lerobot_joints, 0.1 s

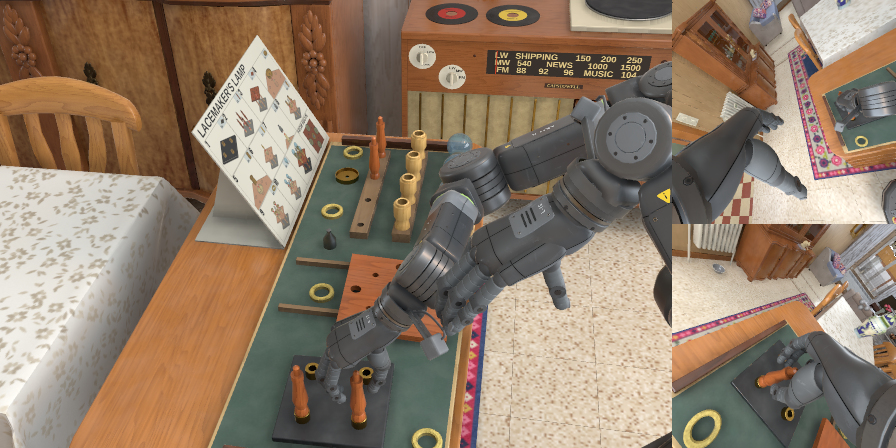R joints 65 4 -71 82 28 -85 60, 534 68 107, 3 -4 -100, 99 13 2, 33, tips 15 23 124, 24 70 125, 6 71 126, -10 39 65, -21 39 60. L joints 115 59 -67 117 90 -104 57, 380 246 432, 0 0 -100, -100 0 0, 96, tips 15 12 123, 21 -106 124, 4 -106 125, -13 -107 122, -28 -104 102. Torso joints 369. Base. Camera 545 818 994, 0 -79 -61, -100 4 -6
{"right_j1.pos": 65.2, "right_j2.pos": 4.4, "right_j3.pos": -70.8, "right_j4.pos": 82.5, "right_j5.pos": 27.5, "right_j6.pos": -85.4, "right_j7.pos": 60.4, "right_grip.pos": 34, "right_thumb_x.pos": 15.1, "right_thumb_y.pos": 22.7, "right_thumb_z.pos": 124.1, "right_index_x.pos": 23.7, "right_index_y.pos": 70.5, "right_index_z.pos": 125.0, "right_middle_x.pos": 6.2, "right_middle_y.pos": 70.8, "right_middle_z.pos": 125.5, "right_ring_x.pos": -9.6, "right_ring_y.pos": 39.5, "right_ring_z.pos": 65.3, "right_little_x.pos": -21.0, "right_little_y.pos": 39.1, "right_little_z.pos": 59.7, "left_j1.pos": 114.5, "left_j2.pos": 58.9, "left_j3.pos": -66.7, "left_j4.pos": 117.2, "left_j5.pos": 89.7, "left_j6.pos": -104.0, "left_j7.pos": 57.0, "left_grip.pos": 100, "left_thumb_x.pos": 15.1, "left_thumb_y.pos": 12.0, "left_thumb_z.pos": 123.1, "left_index_x.pos": 21.1, "left_index_y.pos": -105.7, "left_index_z.pos": 124.2, "left_middle_x.pos": 4.0, "left_middle_y.pos": -106.2, "left_middle_z.pos": 125.3, "left_ring_x.pos": -12.5, "left_ring_y.pos": -106.9, "left_ring_z.pos": 121.5, "left_little_x.pos": -28.1, "left_little_y.pos": -104.4, "left_little_z.pos": 102.2, "t1.pos": 368.5, "forward.pos": 0.0, "left.pos": 0.0, "turn_left.pos": 0.0}

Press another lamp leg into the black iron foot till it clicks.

{"right_j1.pos": 66.8, "right_j2.pos": 8.3, "right_j3.pos": -69.9, "right_j4.pos": 87.4, "right_j5.pos": 30.2, "right_j6.pos": -88.1, "right_j7.pos": 60.5, "right_grip.pos": 34, "right_thumb_x.pos": 15.6, "right_thumb_y.pos": 22.4, "right_thumb_z.pos": 124.1, "right_index_x.pos": 23.7, "right_index_y.pos": 70.6, "right_index_z.pos": 125.0, "right_middle_x.pos": 5.5, "right_middle_y.pos": 71.5, "right_middle_z.pos": 125.5, "right_ring_x.pos": -9.8, "right_ring_y.pos": 40.2, "right_ring_z.pos": 65.8, "right_little_x.pos": -20.6, "right_little_y.pos": 39.1, "right_little_z.pos": 59.8, "left_j1.pos": 114.7, "left_j2.pos": 58.7, "left_j3.pos": -66.6, "left_j4.pos": 117.1, "left_j5.pos": 89.8, "left_j6.pos": -104.2, "left_j7.pos": 57.0, "left_grip.pos": 100, "left_thumb_x.pos": 15.1, "left_thumb_y.pos": 12.0, "left_thumb_z.pos": 123.1, "left_index_x.pos": 21.1, "left_index_y.pos": -105.7, "left_index_z.pos": 124.2, "left_middle_x.pos": 4.0, "left_middle_y.pos": -106.2, "left_middle_z.pos": 125.3, "left_ring_x.pos": -12.5, "left_ring_y.pos": -106.9, "left_ring_z.pos": 121.5, "left_little_x.pos": -28.1, "left_little_y.pos": -104.4, "left_little_z.pos": 102.2, "t1.pos": 367.1, "forward.pos": 0.0, "left.pos": -0.1, "turn_left.pos": 0.0}
